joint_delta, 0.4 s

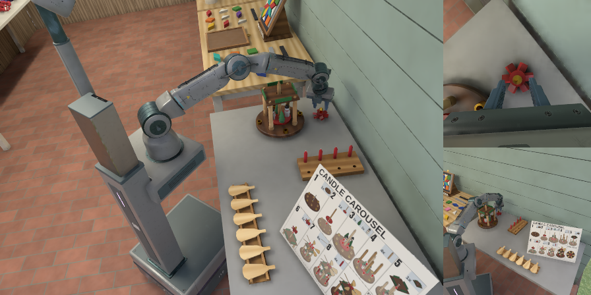R joints 28 68 -22 48 39 58 -63, 683 -406 68, 29 5 -96, 16 -99 0, 42. Torso joints 484. Base. Camera -507 -926 1027, 51 53 -67, 62 -78 -14

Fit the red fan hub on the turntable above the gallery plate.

R502529505477501490506500 B500500500
